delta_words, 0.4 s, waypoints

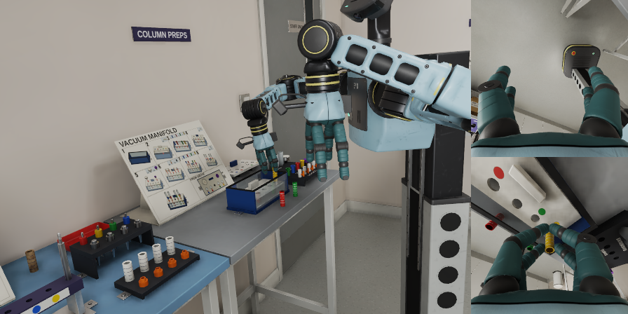R 88 353 1245, 17 98 2, -17 0 99, 0, tips 19 -7 130, 19 6 130, -19 14 131, -19 -14 131. L 152 185 656, 0 100 0, 4 0 100, 112, tips 19 66 131, 19 -66 131, -19 -66 131, -19 66 131. Base. Camera 451, -2 23 97, 100 9 0

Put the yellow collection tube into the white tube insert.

R down 27 near 1t500501499i500497499m500495498r500505498 L right 0 B500500500
